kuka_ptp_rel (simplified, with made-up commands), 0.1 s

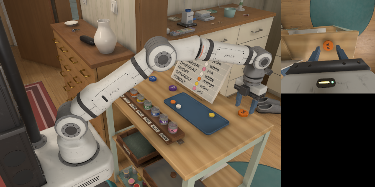R joints 24 49 55 0 76 -24, 697 -279 39, 1 0 -100, 0 -100 0, 55. Torso joints 319. Base. Camera -87 -713 627, 45 71 -54, 84 -54 -2

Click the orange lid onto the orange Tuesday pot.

PTP_REL {A1 -0.01, A2 0.19, A3 0.62, A4 0.00, A5 -0.82, A6 0.00}
